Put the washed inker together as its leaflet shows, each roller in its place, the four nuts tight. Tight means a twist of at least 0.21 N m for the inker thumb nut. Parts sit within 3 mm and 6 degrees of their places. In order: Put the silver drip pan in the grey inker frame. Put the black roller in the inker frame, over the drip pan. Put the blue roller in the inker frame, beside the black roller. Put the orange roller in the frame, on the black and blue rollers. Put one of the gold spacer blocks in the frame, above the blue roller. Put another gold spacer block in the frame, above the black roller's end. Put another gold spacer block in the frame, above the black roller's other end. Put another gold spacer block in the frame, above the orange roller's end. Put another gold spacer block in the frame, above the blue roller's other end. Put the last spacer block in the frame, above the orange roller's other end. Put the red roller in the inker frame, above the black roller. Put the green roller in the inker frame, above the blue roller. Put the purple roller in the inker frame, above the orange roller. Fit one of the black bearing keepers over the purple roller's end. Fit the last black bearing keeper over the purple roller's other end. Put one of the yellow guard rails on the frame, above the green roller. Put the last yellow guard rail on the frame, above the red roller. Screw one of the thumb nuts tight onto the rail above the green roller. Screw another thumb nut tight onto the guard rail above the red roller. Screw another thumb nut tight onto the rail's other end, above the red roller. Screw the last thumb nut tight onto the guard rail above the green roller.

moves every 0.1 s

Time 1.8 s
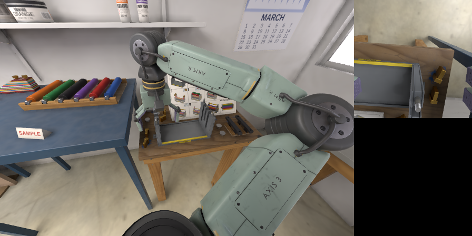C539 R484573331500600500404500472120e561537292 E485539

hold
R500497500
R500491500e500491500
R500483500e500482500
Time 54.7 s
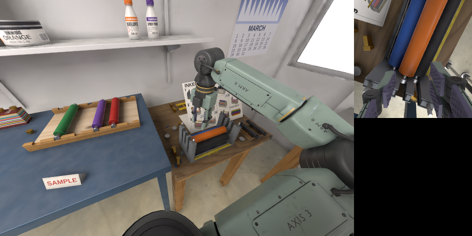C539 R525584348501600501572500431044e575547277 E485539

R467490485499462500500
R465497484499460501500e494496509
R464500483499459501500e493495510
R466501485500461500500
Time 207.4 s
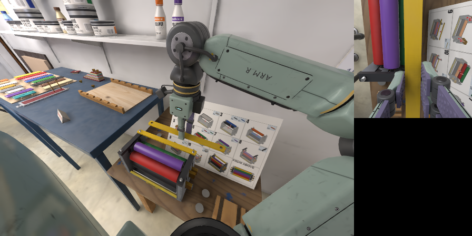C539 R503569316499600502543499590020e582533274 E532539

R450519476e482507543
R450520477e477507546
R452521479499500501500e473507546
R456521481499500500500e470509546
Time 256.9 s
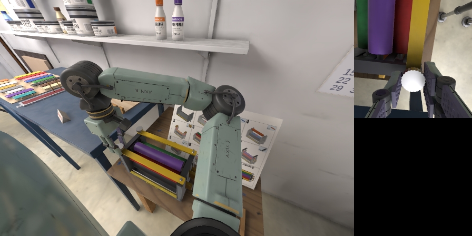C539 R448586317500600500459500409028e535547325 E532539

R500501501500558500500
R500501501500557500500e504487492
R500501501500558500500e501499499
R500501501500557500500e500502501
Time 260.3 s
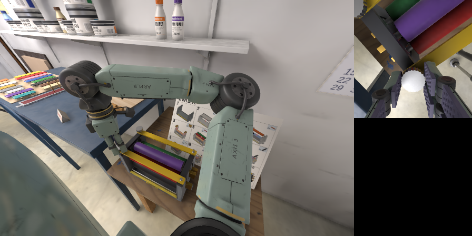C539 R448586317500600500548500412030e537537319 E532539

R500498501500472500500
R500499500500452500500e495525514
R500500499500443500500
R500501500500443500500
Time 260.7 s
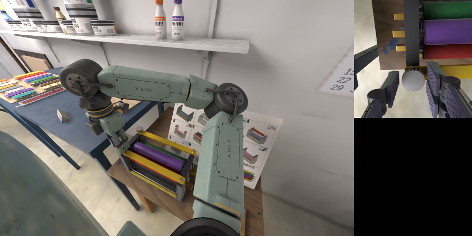C539 R448585317500600500593500463036e535546324 E532539

R500501500500442500500e496512506
R500501500500442500500e501498499
R501500500500442500500e500498499
R501500500500441500500e500501500
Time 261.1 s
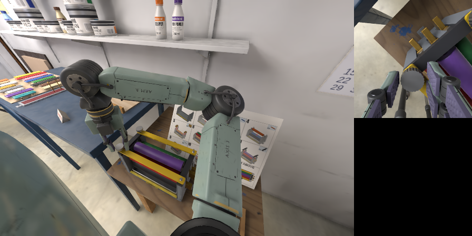C539 R448585317500600500593500537036e534549326 E532539

R500500500500441500500e501498499
R500500500500442500500e500501501
R500500500500442501500e500501500
R500501500500441501500e501499499
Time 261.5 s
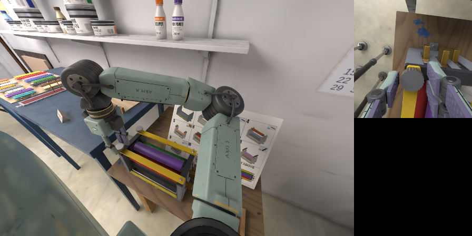C539 R448585317500600500522501598036e534549326 E532539

R500500500500442500500e499502501
R500500500500442500500e499499500
R499501500500442500500e501497499
R500500500500441500500e500500500
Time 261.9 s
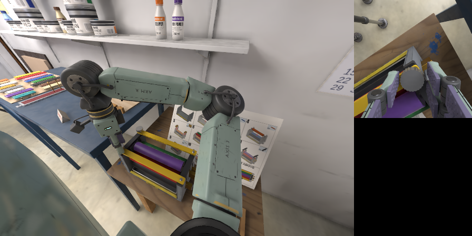C539 R448586317500600499448500585036e534549325 E532539

R500500500500442500500e500500500
R500500500500442500500e500500500
R500500500500442500500e500500500
R500500500500441501500e500500500
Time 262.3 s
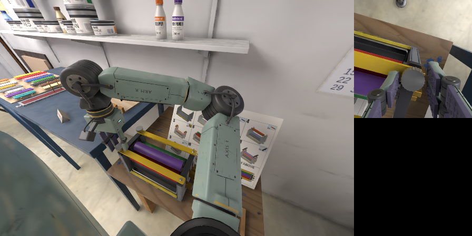C539 R448585317500600500400500506036e534549326 E532539

R500500500500441501500e500501500
R500500499500441500500e500499500
R500501499500441500500e499500500
R500500500500441500500e499502501
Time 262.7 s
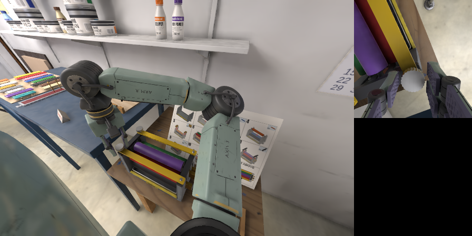C539 R448586317500600499424500435036e534549326 E532539

R500500500500442500500e497509504
R500500500500445500500e498504502
R500501500500465500500
hold
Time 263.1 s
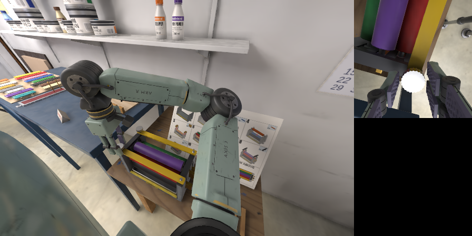C539 R448586317500600499488499401036e534551327 E532539

hold
hold
R500500500500503500464
R500500500500509500500
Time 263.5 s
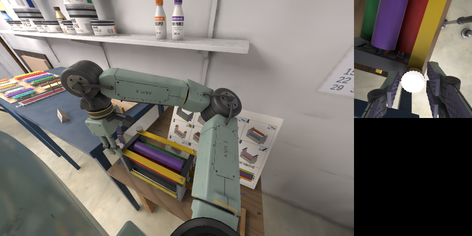C539 R448586317500600499484499401035e534551326 E532539

R500500500500528500500e505484493
R500500500500547500500
R500500500500556500500
R500500500500558500500e504484491
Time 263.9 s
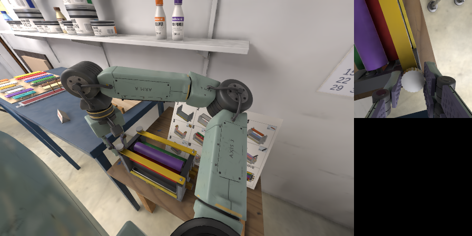C539 R448586317500600499432499426028e536543322 E532539

R500500500500558500500e501495497
R500500500500558500500e500498499
R499500500500558500500e499501501
R499500500500559500500e499498499
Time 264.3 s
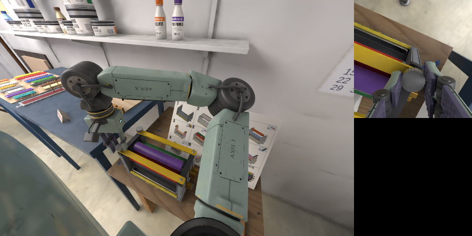C539 R448586317499600500401500515028e537541322 E532539

R499500500500558500500e499496498
R499500501500557500500e499500500
R499500501500558500500e499502501
R499500501500559500500e499500500
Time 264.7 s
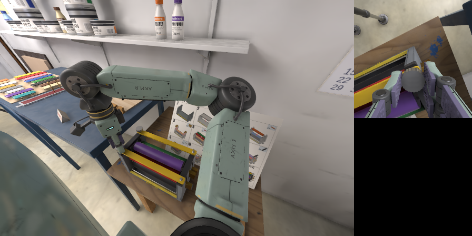C539 R448586317500600500438500578028e537541321 E532539

R499500501499558500500e499502501
R499500501499558500500e499503502
R500500501500559500500e500498499
R500500501500560500500e500498499
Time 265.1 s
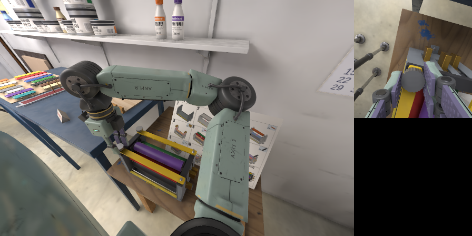C539 R448586317500600500530500595028e537540321 E532539

R500500501500558500500e500500500
R500500501500557500500e500499500
R500500501500560500500e499501501
R500500501500558500500e499504502
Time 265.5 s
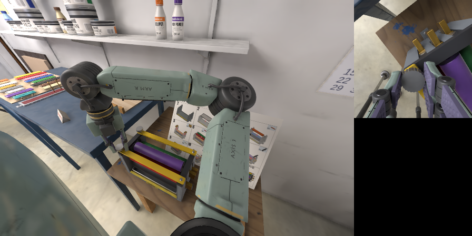C539 R448586317500600500592500540028e537541321 E532539

R500500501500558500500e500500500
R500500501500559500500e500500500
R500500501500559500500e499502501
R500500501500555500500e500497498
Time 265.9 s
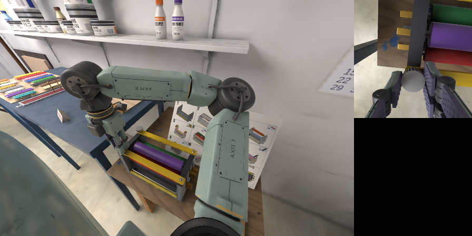C539 R448586317500600500594500467028e537541322 E532539

R500500501500544500500
R501500501500529500500e501493496
R501500500500522500500e499504502
R501500500500520500500e499505503
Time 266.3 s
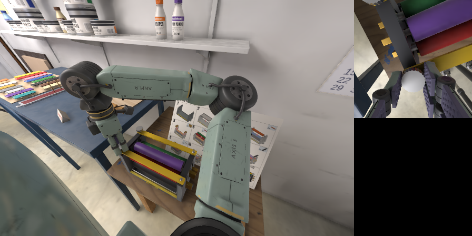C539 R448586317500600500564500423028e537540321 E532539

R500500500500496500500e500497499
hold
hold
hold
hold
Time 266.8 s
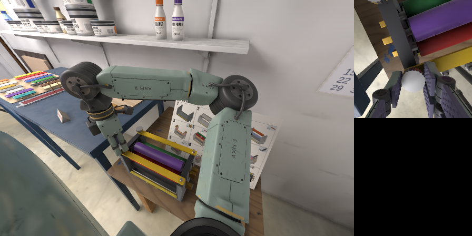C539 R448586317500600500569500428028e537539320 E532539

R501500500500508500500
R501500500500517500500
R501500500500521500500e499502501
R501500500500520500500e498507504
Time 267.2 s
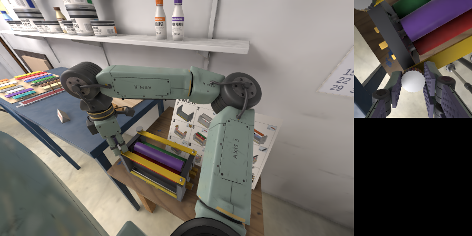C539 R448586317500600500554500416028e537538320 E532539

R501500500500513500500
hold
hold
R501500500500497499510
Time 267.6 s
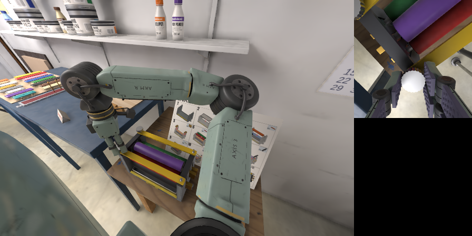C539 R448586317499600500544500410028e537539320 E532539

R501500500500491499508
R500499500500472500500e498515508
R500500500500452500500
R500501500500443500500e492529515
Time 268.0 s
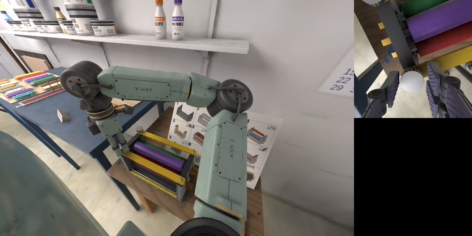C539 R448586317500600500568500426036e536544323 E532539

R500500500500442500500e496516508
R500500500500441500500e497508504
R500500500500441500500e499500500
R499500501500442500500e501496498
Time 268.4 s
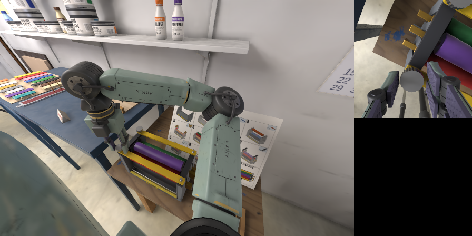C539 R448586317500600500599500515036e535549326 E532539

R500500501500441500500e499501500
R500500500500442500500e500500500
R500500500500441500500e499502501
R500500500500442500500e499502501
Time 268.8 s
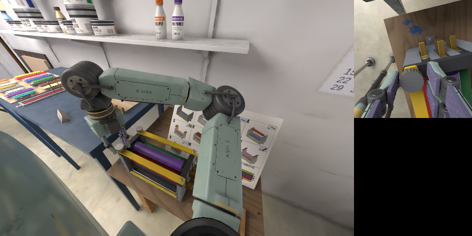C539 R448586317500600500553500585036e534549326 E532539

R500500500500440500500e500498499
R500500500500440500500e500500500
R500500500500441500500e500502501
R500500500500441500500e501497499
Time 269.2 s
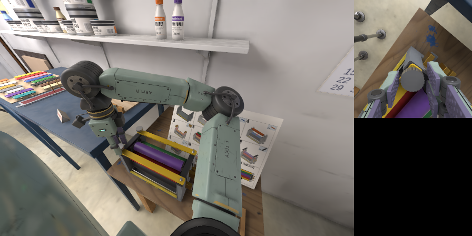C539 R448586317500600500469500595036e534549326 E532539

R500500500500441500500e499500500
R500500500500442500500e500500500
R499500500500441500500e500497499
R500500500500440500500e499500500
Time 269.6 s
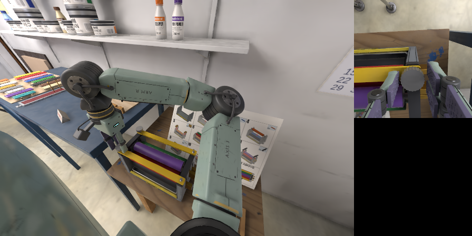C539 R448586317500600500407500538036e534549325 E532539

R500500499500441500500e500501500
R500500500500441500500e499504502
R500500500500441500500e499501501
R500500500500442500500e501496498
